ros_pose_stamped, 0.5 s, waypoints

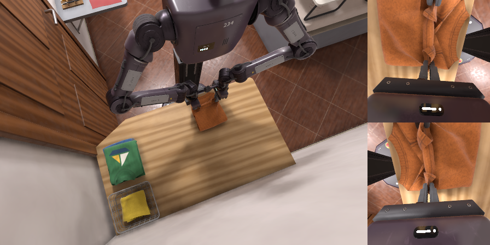R 192 -62 44, 18 14 -97, 98 2 18, 5. L 189 76 43, 19 -14 -97, -98 -1 -19, 5. Base. Camera 547 -271 1159, -25 10 -96, 33 94 1
right_pose: {position: {x: 0.1920, y: -0.0624, z: 0.0436}, orientation: {x: 0.689, y: 0.715, z: 0.114, w: 0.013}}
right_gripper: {position: 0.0049}
left_pose: {position: {x: 0.1885, y: 0.0758, z: 0.0435}, orientation: {x: -0.703, y: 0.702, z: -0.114, w: 0.018}}
left_gripper: {position: 0.0048}
base: {forward: 0.0000, left: 0.0000, turn_left: 0.000}

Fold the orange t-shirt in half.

right_pose: {position: {x: 0.1917, y: -0.0627, z: 0.0418}, orientation: {x: 0.690, y: 0.715, z: 0.113, w: 0.012}}
right_gripper: {position: 0.0030}
left_pose: {position: {x: 0.1880, y: 0.0756, z: 0.0418}, orientation: {x: -0.704, y: 0.702, z: -0.108, w: 0.013}}
left_gripper: {position: 0.0031}
base: {forward: 0.0001, left: -0.0001, turn_left: 0.000}
